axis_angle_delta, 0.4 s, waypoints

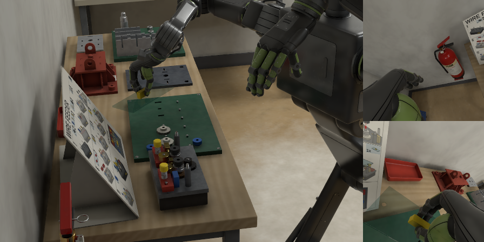R 369 -449 993, -1 0 -100, 36 -93 -1, 9, tips 15 34 124, 24 59 125, 7 59 125, -10 42 56, -22 42 51. L 402 209 1280, 0 0 -100, -100 0 0, 96, tips 15 12 123, 21 -106 124, 4 -106 125, -13 -107 122, -28 -104 102. Base. Camera 1109 1028 1766, -45 -76 -47, -85 53 -4

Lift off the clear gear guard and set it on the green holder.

right position: -4.8 -4.4 -6.1; rotation: -0.99 0.02 0.12 0.3; gripper: 0.0; thumb: 0.1 1.1 -0.4; index: -0.1 -0.6 -0.2; middle: 0.0 -0.5 -0.2; ring: 0.0 -0.1 0.0; little: 0.0 0.0 0.0
left position: 0.0 0.0 -0.1; rotation: -0.89 0.31 0.33 0.1
base: 0.0 0.0 0.0
